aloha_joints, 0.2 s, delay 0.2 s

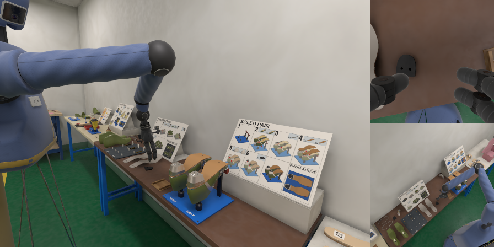R joints 102 14 -114 113 -65 -7 -86, 664 68 117, 16 5 -99, 6 -100 -4, 62, tips 0 -43 170, 15 42 171, -15 42 172. Torso joints 738. Base. Camera 463 -1005 537, 36 91 -19, 93 -37 3
[1.775, 0.244, -1.984, 1.970, -1.138, -0.124, -1.502, 0.41, 0.000, -0.043, 0.170, 0.015, 0.042, 0.171, -0.015, 0.042, 0.172, 0.738, 0.000, 0.000, 0.000]

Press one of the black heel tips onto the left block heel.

[1.700, 0.123, -1.975, 1.792, -1.165, 0.030, -1.524, 0.41, 0.000, -0.043, 0.170, 0.015, 0.042, 0.171, -0.015, 0.042, 0.172, 0.738, 0.000, 0.000, 0.000]
